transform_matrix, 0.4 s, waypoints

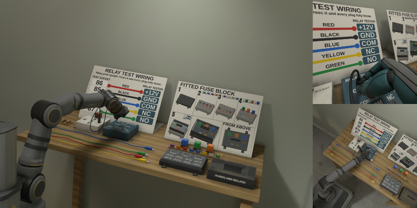R 614 -95 88, 48 47 -74, 70 -71 0, 1, tips 12 30 104, 14 48 105, 6 38 53. Base. Camera -913 -712 640, 93 26 -27, 30 -95 11
matrix: 0.524 0.705 0.478 0.614 0.521 -0.709 0.474 -0.095 0.674 0.001 -0.739 0.088; gripper: 0.001; thumb: 0.012 0.030 0.104; index: 0.014 0.048 0.105; middle: 0.006 0.038 0.053
base: 0.000 0.000 0.000

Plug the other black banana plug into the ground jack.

matrix: 0.523 0.702 0.483 0.614 0.516 -0.712 0.476 -0.095 0.678 0.001 -0.735 0.086; gripper: 0.000; thumb: 0.017 0.056 0.092; index: 0.019 0.022 0.091; middle: 0.006 0.038 0.052
